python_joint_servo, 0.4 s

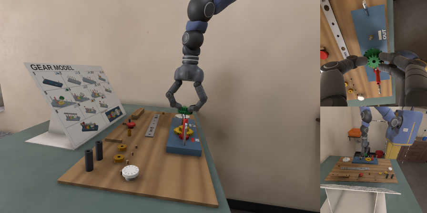R joints -3 126 -25 125 -47 15 -39, 459 -646 117, 1 0 -100, -95 30 -1, 25, tips 0 -26 159, 15 22 160, -15 22 160. Torso joints 603. Base. Camera 543 -32 272, 3 -97 -24, -100 -4 6
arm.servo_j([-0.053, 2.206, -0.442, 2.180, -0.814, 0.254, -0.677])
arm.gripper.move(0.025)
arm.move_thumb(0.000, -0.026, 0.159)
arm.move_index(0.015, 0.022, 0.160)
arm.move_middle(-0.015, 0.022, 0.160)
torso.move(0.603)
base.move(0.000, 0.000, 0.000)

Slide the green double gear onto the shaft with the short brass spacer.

arm.servo_j([-0.065, 2.209, -0.443, 2.180, -0.802, 0.248, -0.674])
arm.gripper.move(0.010)
arm.move_thumb(0.000, -0.022, 0.158)
arm.move_index(0.015, 0.019, 0.159)
arm.move_middle(-0.015, 0.020, 0.159)
